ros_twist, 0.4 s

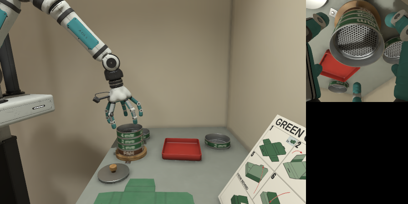R 477 300 994, 13 9 -99, 16 98 11, 135, tips 0 -76 147, 72 -24 147, 44 61 147, -44 61 147, -72 -24 147. Base. Camera 882 -397 1240, -35 91 -21, 94 35 -4

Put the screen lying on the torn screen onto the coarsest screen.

twist: {linear: {x: 0.032, y: 0.022, z: -0.110}, angular: {x: -0.21, y: 0.29, z: 0.00}}
gripper: {position: 0.126}
thumb: {thumb_x: 0.000, thumb_y: 0.019, thumb_z: 0.001}
index: {index_x: -0.013, index_y: 0.005, index_z: 0.000}
middle: {middle_x: -0.008, middle_y: -0.011, middle_z: 0.000}
ring: {ring_x: 0.007, ring_y: -0.009, ring_z: 0.000}
little: {little_x: 0.011, little_y: 0.005, little_z: 0.000}
cmd_vel: {linear: {x: 0.000, y: 0.000}, angular: {z: 0.000}}
